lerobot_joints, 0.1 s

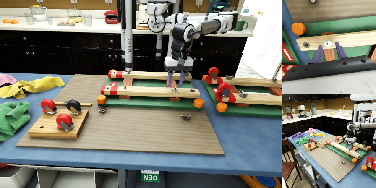R joints -59 95 88 126 85 88 -59, 630 -28 900, 0 -1 -100, -12 -99 1, 41. Torso joints 617. Base. Camera 1240 -329 1263, -82 19 -54, 22 98 2
{"j1.pos": -59.3, "j2.pos": 95.1, "j3.pos": 88.2, "j4.pos": 125.6, "j5.pos": 84.6, "j6.pos": 87.9, "j7.pos": -59.1, "grip.pos": 37, "t1.pos": 616.6, "forward.pos": 0.0, "left.pos": 0.0, "turn_left.pos": 0.0}

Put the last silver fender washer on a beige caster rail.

{"j1.pos": -55.2, "j2.pos": 96.9, "j3.pos": 85.8, "j4.pos": 125.2, "j5.pos": 81.7, "j6.pos": 89.0, "j7.pos": -63.0, "grip.pos": 37, "t1.pos": 616.6, "forward.pos": 0.0, "left.pos": -0.1, "turn_left.pos": 0.0}
